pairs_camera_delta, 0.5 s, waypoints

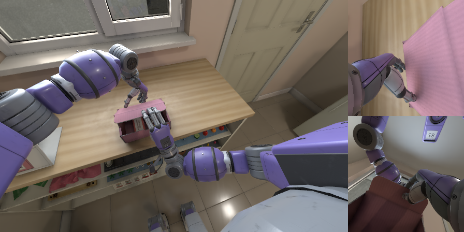R -99 -6 446, -51 -77 37, 8 -47 -88, 0, tips 16 47 122, 22 60 124, 3 58 125, -12 58 122. L -184 -60 583, -45 73 51, -53 24 -81, 78, tips 15 0 124, 21 -94 125, 4 -93 125, -12 -93 122. Base. Head -18 54. Camera 1389, 0 -59 -81

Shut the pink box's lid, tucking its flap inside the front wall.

R: position x=-2 y=+4 z=+22 rotation rx=+0.7 ry=+1.0 rz=+2.5 thumb thumb_x=+2 thumb_y=+25 thumb_z=-14 index index_x=-2 index_y=-18 index_z=-8 middle middle_x=+1 middle_y=-13 middle_z=-7 ring ring_x=+1 ring_y=-10 ring_z=-4 | L: position x=+0 y=+0 z=+0 rotation rx=+0.0 ry=+0.0 rz=+0.1 grip=-1 thumb thumb_x=+0 thumb_y=+1 thumb_z=+0 index index_x=+0 index_y=+1 index_z=+0 middle middle_x=+0 middle_y=+0 middle_z=+0 ring ring_x=+0 ring_y=+0 ring_z=+0 | base forward=+0 left=+0 turn_left=+0.0
